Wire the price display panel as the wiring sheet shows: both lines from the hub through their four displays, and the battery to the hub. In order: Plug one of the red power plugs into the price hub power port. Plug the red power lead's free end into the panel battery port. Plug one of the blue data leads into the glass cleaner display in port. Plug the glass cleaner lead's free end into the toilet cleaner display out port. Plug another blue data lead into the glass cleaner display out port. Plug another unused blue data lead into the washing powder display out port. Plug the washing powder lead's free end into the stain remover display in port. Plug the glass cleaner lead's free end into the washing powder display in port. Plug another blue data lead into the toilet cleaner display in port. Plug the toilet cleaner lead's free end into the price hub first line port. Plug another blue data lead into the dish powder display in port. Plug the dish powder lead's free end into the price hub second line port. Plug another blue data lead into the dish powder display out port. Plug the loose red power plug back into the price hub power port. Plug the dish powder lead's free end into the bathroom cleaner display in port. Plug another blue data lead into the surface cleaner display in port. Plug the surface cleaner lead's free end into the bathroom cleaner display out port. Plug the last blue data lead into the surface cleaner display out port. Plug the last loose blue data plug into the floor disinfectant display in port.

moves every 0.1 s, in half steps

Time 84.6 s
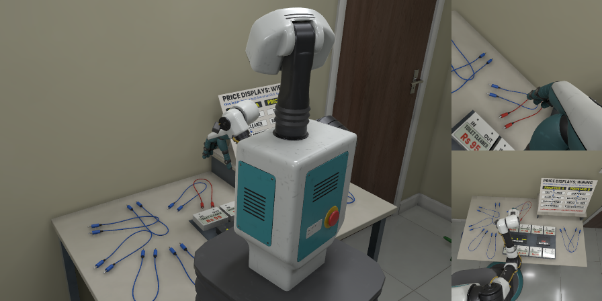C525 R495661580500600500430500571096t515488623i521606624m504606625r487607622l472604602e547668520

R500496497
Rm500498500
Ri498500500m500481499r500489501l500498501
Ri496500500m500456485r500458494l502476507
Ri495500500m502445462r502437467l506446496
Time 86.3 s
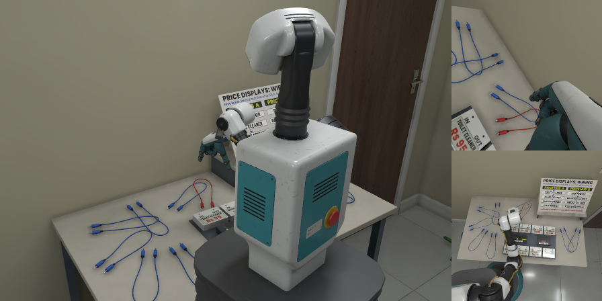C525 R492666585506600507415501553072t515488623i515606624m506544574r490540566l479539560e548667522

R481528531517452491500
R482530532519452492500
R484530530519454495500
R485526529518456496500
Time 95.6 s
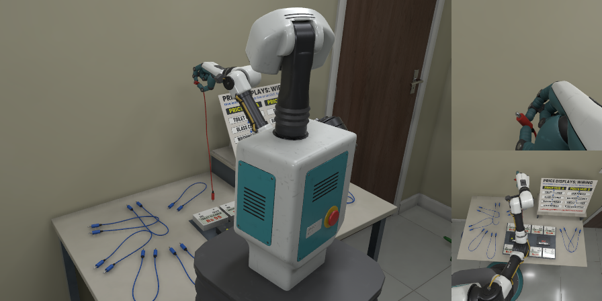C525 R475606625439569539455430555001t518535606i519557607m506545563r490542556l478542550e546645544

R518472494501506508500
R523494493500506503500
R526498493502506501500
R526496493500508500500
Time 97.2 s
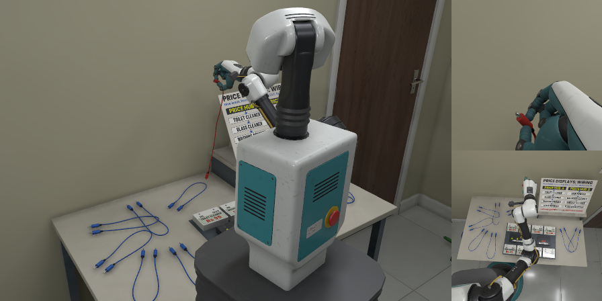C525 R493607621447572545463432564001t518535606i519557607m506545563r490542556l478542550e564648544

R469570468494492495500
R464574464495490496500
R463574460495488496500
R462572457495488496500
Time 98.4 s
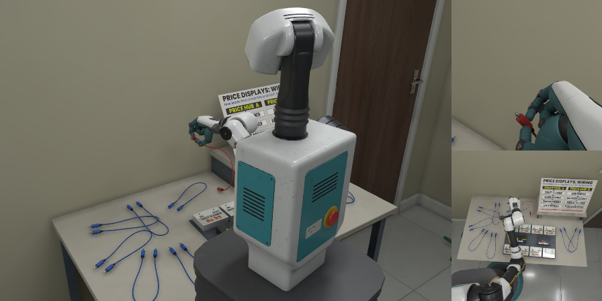C525 R476654601450583522444449565002t517535606i519557607m506545563r490543556l478542550e557668522

R576570517473520486500
R579564516474524485500
R580562512477524484500
R581558510477526484500i501494497
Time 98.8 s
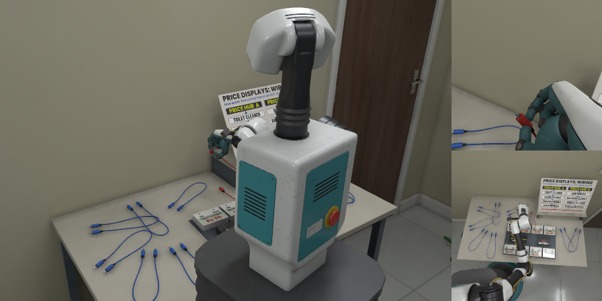C525 R493669604461591513452468581001t518535606i519557607m506545563r490543556l478542550e570667523

R583554512478526483500i501495497
R587548512480528484500
R590546512481528485500
R591542511484530485500
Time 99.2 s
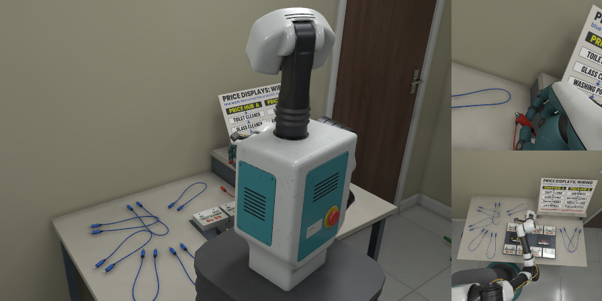C525 R511680607473596505467486593001t518535606i519557607m506545563r490543556l478542550e583663524

R591536508485530483500
R593530507486532482500
R591524508488532483500
R591520508491534485500
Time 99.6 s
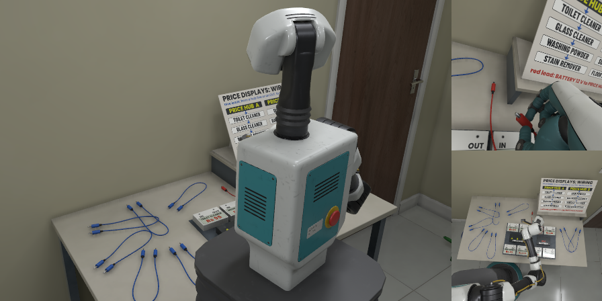C525 R529687608484599500485497599001t518535606i519557607m506545563r490543556l478542550e594658524

R593516507492534484500
R593510507495534483500
R593504507498534483500
R588500508498532483500
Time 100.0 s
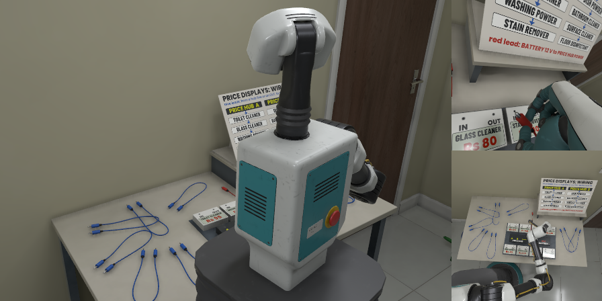C525 R552691611496600498513502599001t518535606i519557607m506545563r490543556l478542550e604650526

R581494508500530484500
R566492506503526487500
R552490505504520488500
R532492502502512491500
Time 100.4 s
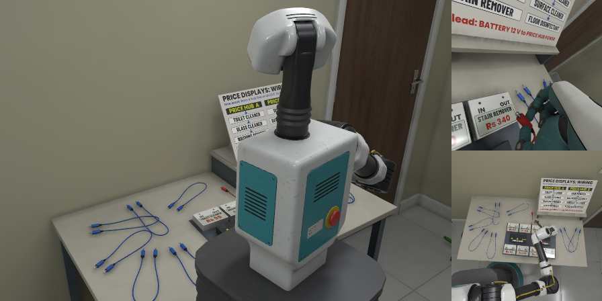C525 R567690612505600499531499595002t518535606i519557607m506545563r490543556l478542550e610643527

hold
R501496498
hold
hold
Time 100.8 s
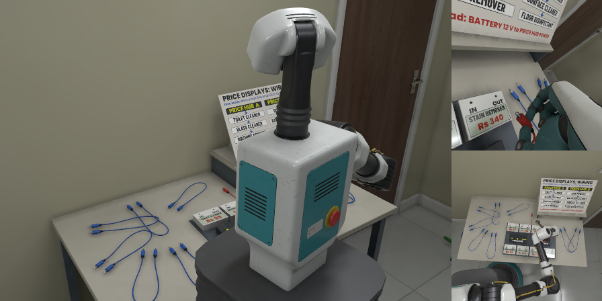C525 R568690612507600499533499594002t518535606i519557607m506545563r490543556l478542550e611642527

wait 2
R498498499
hold
R497498500
hold
R497498498
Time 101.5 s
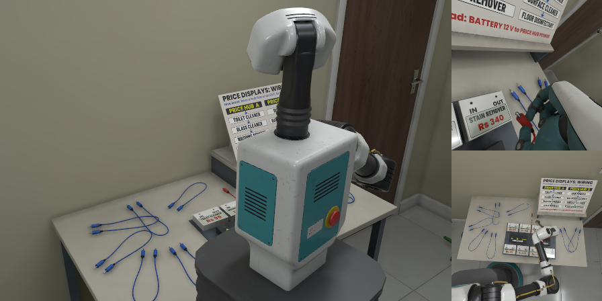C525 R568690613506600499533499594002t518535606i519557607m506545563r490543556l478542550e610643527

hold
B500500502
B499500510
B498501524
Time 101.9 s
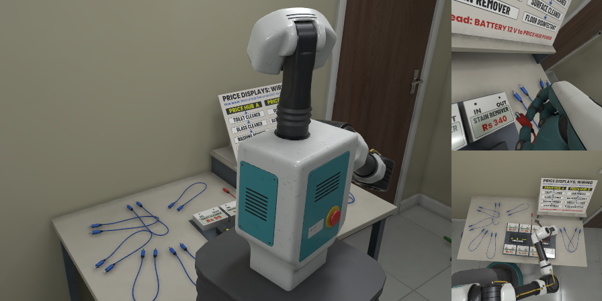C525 R565690613506600499531499595001t518535606i519557607m506545563r490543556l478542550e609643528

R498496499 B497502539
B496503551
B494503562
B494503569
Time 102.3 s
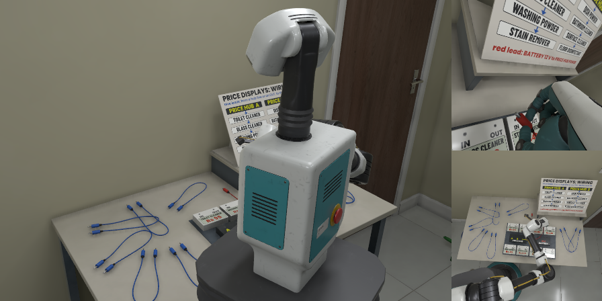C525 R538690614507600500515499599002t518535606i519557607m506545563r490543556l478542550e597643536

B494503573
B494503573
B494503569
B494503563
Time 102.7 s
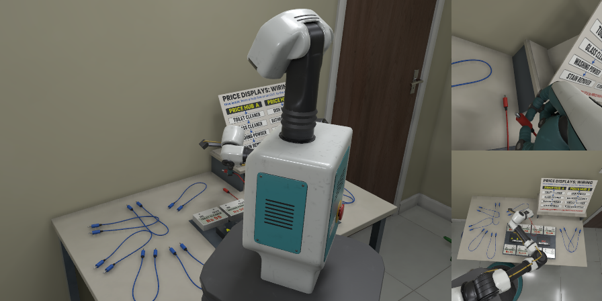C525 R507690610506600502497499600002t518535606i519557607m506545563r490543556l478542550e577643546

B495502554
B497501540
B498501526
B499501512
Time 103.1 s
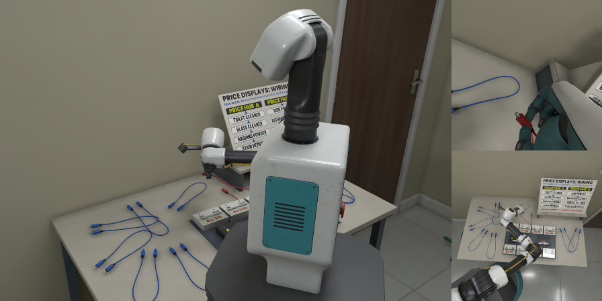C525 R486690604506600502484499599001t518535606i519557607m506545563r490543556l478542550e564643549

B500500510
B501499520
B501499535
B501498548
